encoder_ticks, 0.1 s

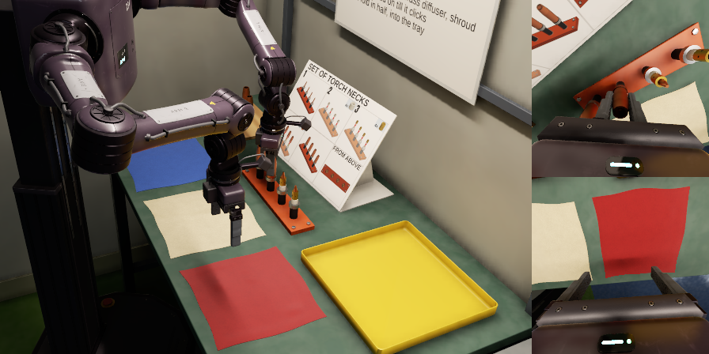R joints 79 60 -93 115 -80 -11 115, 399 -244 161, 0 0 -100, 49 -87 0, 110. L joints 84 28 -111 88 -65 -5 145, 476 122 86, 1 0 -100, -10 -100 0, 27. Torso joints 847. Base. Camera 550 -1287 970, -5 84 -54, 100 8 3
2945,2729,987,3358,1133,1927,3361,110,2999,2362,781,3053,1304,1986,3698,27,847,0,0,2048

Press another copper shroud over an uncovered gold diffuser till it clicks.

2946,2728,987,3356,1132,1928,3361,110,2992,2359,777,3045,1310,1985,3694,21,847,0,0,2048
